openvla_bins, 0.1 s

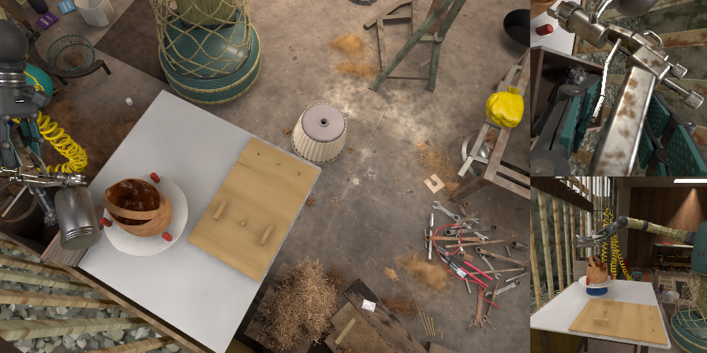R -524 -43 782, -3 96 26, -43 23 -87, 47. Base. Camera 1054, 0 -35 -94

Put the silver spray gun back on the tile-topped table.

128 128 128 128 128 128 69 128 128 128
